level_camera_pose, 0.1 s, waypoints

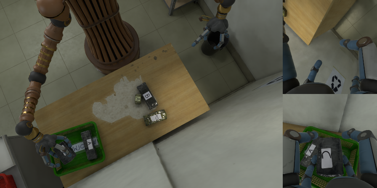R -500 1149 -203, 51 62 -60, -82 56 -12, 108, tips 0 -62 179, 62 0 179, 4 66 179, -66 -6 179. L 459 1153 537, -5 86 -50, -42 44 80, 87, tips 0 54 179, 146 0 157, 0 -53 179, -144 0 160. Camera 2082, -1 99 15, 100 1 0
R375787199551562440418556488108t500500500i500500500m500500500r500500500 L615788384495586450458544580087t500500500i500500500m500500500r500500500

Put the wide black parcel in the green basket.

R375788199551562440418555488094m468454482r546532482 L615788384495587450458544579088t500501500i500500501r498500499
